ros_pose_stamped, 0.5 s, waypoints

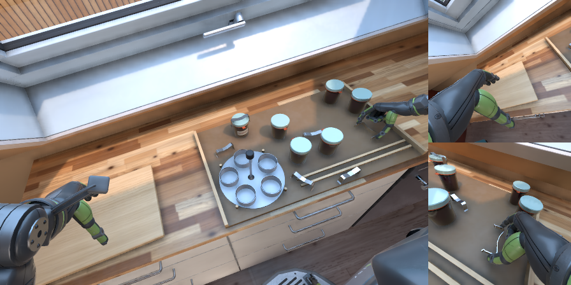R 364 -535 39, 6 44 -90, 99 -13 1, 47, tips 16 3 125, 14 88 125, 7 43 69, -10 40 61, -21 40 56. L 463 335 306, 0 0 -100, -100 0 0, 96, tips 15 12 123, 21 -106 124, 4 -106 125, -13 -107 122, -28 -104 102. Base. Camera 149 156 720, 60 -23 -77, -53 -84 -16
right_pose: {position: {x: 0.3642, y: -0.5349, z: 0.0393}, orientation: {x: -0.732, y: -0.642, z: -0.173, w: 0.148}}
right_gripper: {position: 0.0472}
right_thumb: {thumb_x: 0.0157, thumb_y: 0.0035, thumb_z: 0.1246}
right_index: {index_x: 0.0144, index_y: 0.0879, index_z: 0.1254}
right_middle: {middle_x: 0.0066, middle_y: 0.0435, middle_z: 0.0687}
right_ring: {ring_x: -0.0096, ring_y: 0.0403, ring_z: 0.0612}
right_little: {little_x: -0.0207, little_y: 0.0398, little_z: 0.0556}
left_pose: {position: {x: 0.4635, y: 0.3350, z: 0.3064}, orientation: {x: 0.707, y: -0.707, z: -0.002, w: 0.001}}
left_gripper: {position: 0.0960}
left_thumb: {thumb_x: 0.0151, thumb_y: 0.0120, thumb_z: 0.1231}
left_index: {index_x: 0.0211, index_y: -0.1056, index_z: 0.1242}
left_middle: {middle_x: 0.0040, middle_y: -0.1062, middle_z: 0.1253}
left_ring: {ring_x: -0.0125, ring_y: -0.1069, ring_z: 0.1215}
left_little: {little_x: -0.0281, little_y: -0.1044, little_z: 0.1022}
base: {forward: 0.0000, left: 0.0000, turn_left: 0.000}

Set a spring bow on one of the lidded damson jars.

right_pose: {position: {x: 0.3709, y: -0.5383, z: 0.1120}, orientation: {x: -0.709, y: -0.701, z: -0.056, w: 0.054}}
right_gripper: {position: 0.0326}
right_thumb: {thumb_x: 0.0173, thumb_y: 0.0385, thumb_z: 0.1204}
right_index: {index_x: 0.0174, index_y: 0.0550, index_z: 0.1205}
right_middle: {middle_x: 0.0066, middle_y: 0.0435, middle_z: 0.0635}
right_ring: {ring_x: -0.0095, ring_y: 0.0414, ring_z: 0.0573}
right_little: {little_x: -0.0207, little_y: 0.0404, little_z: 0.0520}
left_pose: {position: {x: 0.4633, y: 0.3360, z: 0.3062}, orientation: {x: 0.707, y: -0.707, z: -0.001, w: 0.001}}
left_thumb: {thumb_x: 0.0150, thumb_y: 0.0120, thumb_z: 0.1231}
base: {forward: -0.0001, left: -0.0002, turn_left: 0.000}
